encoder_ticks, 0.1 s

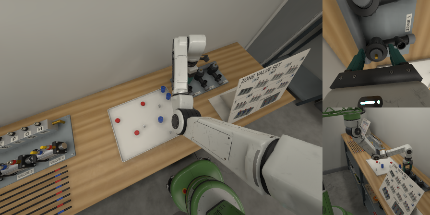R joints -16 30 43 86 -21 -108 -114, 799 -166 73, 0 0 -100, -100 8 0, 68. Torso joints 594. Base. Head -28 68. Camera 493 168 630, 33 -18 -93, -47 -88 0
1862,2393,2532,3024,1807,819,748,68,594,0,0,2048,1729,2822

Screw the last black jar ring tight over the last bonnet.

1899,2373,2469,3032,1848,805,460,68,593,0,0,2048,1729,2821
